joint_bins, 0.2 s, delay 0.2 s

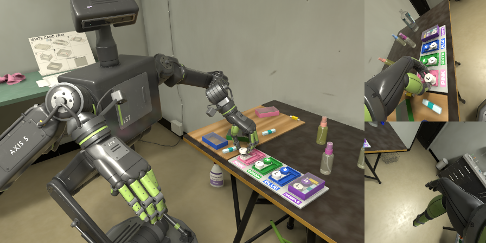R joints 47 75 -12 131 77 -98 43, 381 -328 248, 0 0 -100, 100 0 0, 96, tips 15 -12 123, 21 106 124, 4 106 125, -13 107 122, -28 104 102. L joints 36 60 -48 139 34 -89 67, 386 221 57, 0 0 -100, -100 -7 0, 20, tips 15 -30 124, 24 -67 126, 6 -62 124, -10 -43 56, -22 -42 51. Torso joints 300. Base. Camera 709 -628 620, -51 74 -44, 84 53 -8

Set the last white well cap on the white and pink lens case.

128 128 128 128 128 128 128 255 128 128 128 128 128 128 128 128 128 128 128 128 128 128 128 127 127 127 127 126 129 129 14 128 128 128 128 128 128 128 128 128 128 128 128 128 128 128 128 128 128 128
